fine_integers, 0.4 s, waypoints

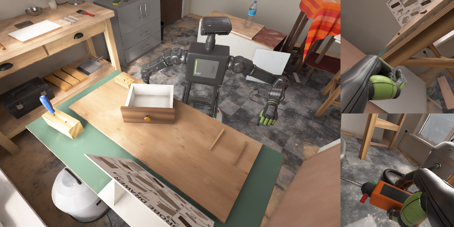R 86 -419 258, 28 31 -91, 93 16 34, 36, tips 15 21 124, 24 72 126, 6 72 125, -10 43 56, -22 42 51. L 499 359 766, 49 -12 -86, -83 23 -51, 0, tips 35 -65 102, 21 -42 64, 5 -40 64, -10 -37 59, -22 -38 54. Base. Camera 1245 -4 1594, -65 -14 -74, -22 97 1
8640,-41898,25833,19036,23712,6637,3560,1475,2137,12389,2405,7199,12555,613,7195,12517,-1048,4307,5581,-2202,4201,5071,49876,35855,76585,-16705,21840,-5885,0,3467,-6482,10246,2061,-4173,6392,521,-4019,6391,-992,-3733,5880,-2186,-3752,5417,0,0,0

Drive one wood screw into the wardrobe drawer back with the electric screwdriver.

8602,-41729,25908,19040,23706,6652,1984,2132,6640,10391,2111,4824,11860,461,4996,11616,-970,4193,5671,-2146,4157,5090,49903,35854,76575,-16714,21851,-5874,0,3422,-6509,10226,2065,-4170,6386,541,-4048,6305,-989,-3724,5867,-2165,-3753,5417,27,2,-2
